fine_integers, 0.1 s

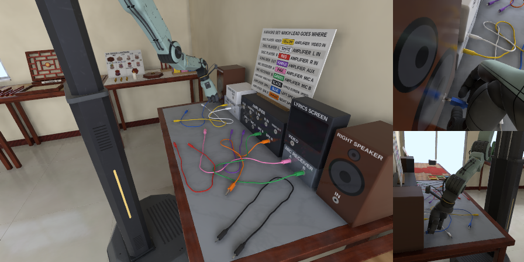R 654 233 831, 48 25 -84, -32 -84 -44, 10, tips 23 36 129, 23 77 130, 8 52 88, -13 48 79. Base. Camera -145 -803 1310, 45 75 -49, 84 -54 -6
65351,23276,83138,-26344,6089,-6085,967,2256,3559,12860,2340,7693,13025,755,5180,8823,-1336,4799,7898,0,0,0

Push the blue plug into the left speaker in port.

64514,23565,83038,-26286,6497,-6452,933,2266,3582,12859,2293,7634,13002,744,5207,8888,-1339,4803,7943,0,0,-1
